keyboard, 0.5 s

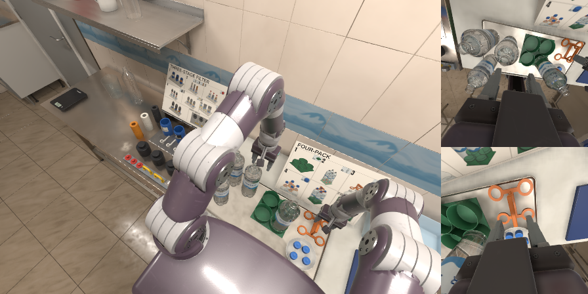R 461 937 258, 0 100 0, 82 0 -57, 50. L 167 704 430, 1 100 -1, 83 -1 -56, 55. Base. Camera 1058, 0 81 59, 100 0 0

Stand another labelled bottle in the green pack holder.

L> a14 w18
